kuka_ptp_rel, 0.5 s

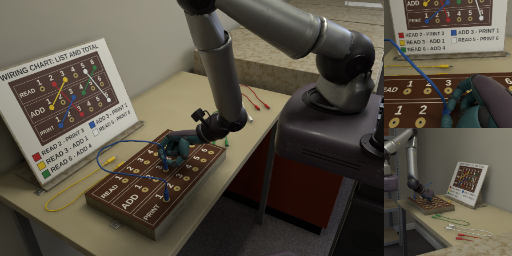R joints -37 65 -17 130 -5 -68 71, 432 176 60, 19 61 -77, 96 -27 2, 1, tips 19 36 106, 19 58 107, 7 45 63, -10 44 56, -22 42 50. Torso joints 794. Base. Camera 4 734 612, 44 -73 -52, -85 -52 0

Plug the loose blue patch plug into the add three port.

PTP_REL {A1 0.67, A2 -0.32, A3 0.10, A4 0.05, A5 -1.04, A6 -0.31, A7 0.69}
GRIP(8.1)
SET_thumb({thumb_x -1.3, thumb_y -22.3, thumb_z 10.9})
SET_index({index_x -2.1, index_y 20.5, index_z 9.2})
